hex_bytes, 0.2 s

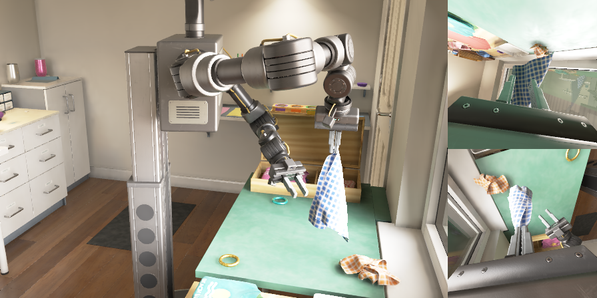R 308 377 1182, 7 96 29, -97 0 25, 2. L 245 571 1318, 32 41 -85, 94 0 35, 30. Base. Camera 742, 0 31 95, 100 -1 0

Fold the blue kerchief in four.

800800800800800800F85800800800800800800BA7800800800
